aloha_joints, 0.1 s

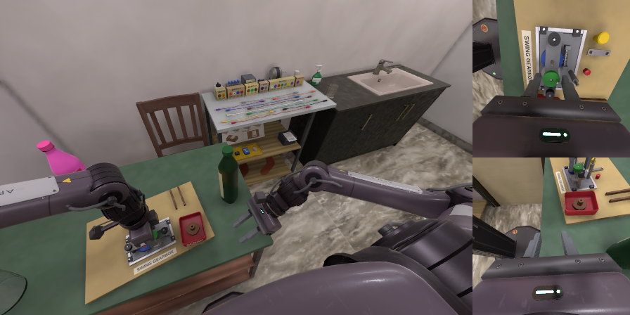R joints -2 70 -25 123 -52 12 29, 320 -131 91, 1 77 -64, 100 -1 0, 40. L joints 99 31 -122 107 -62 0 -103, 430 130 70, 0 0 -100, 100 6 0, 43. Torso joints 706. Base. Camera 128 -33 666, 62 -27 -73, -40 -92 0
[1.736, 0.542, -2.130, 1.861, -1.078, 0.002, -1.805, 0.39, -0.041, 1.221, -0.435, 2.148, -0.905, 0.201, 0.508, 0.36, 0.706, 0.000, 0.000, 0.000]

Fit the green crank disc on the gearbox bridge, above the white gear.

[1.735, 0.541, -2.130, 1.860, -1.077, 0.001, -1.806, 0.44, -0.041, 1.221, -0.435, 2.148, -0.906, 0.201, 0.508, 0.36, 0.706, 0.000, 0.000, 0.000]
